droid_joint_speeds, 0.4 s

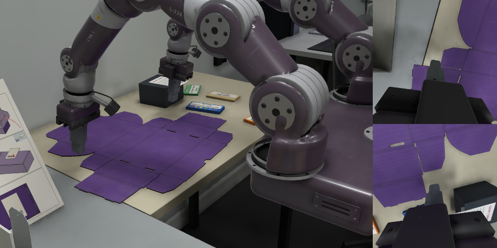R joints -1 54 9 64 1 45 -97, 617 -176 70, 15 2 -99, 98 12 15, 0. L joints 5 45 11 79 -1 35 3, 574 234 73, 16 2 -99, 12 -99 -1, 0. Torso joints 648. Base. Camera -216 809 543, 57 -72 -40, -79 -62 -1

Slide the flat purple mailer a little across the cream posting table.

[-0.01, 0.11, 0.04, -0.04, 0.00, -0.11, 0.01, 1.00, 0.00, 0.12, 0.05, -0.05, 0.00, -0.12, 0.01, 1.00, 0.000, 0.000, 0.000, 0.000]
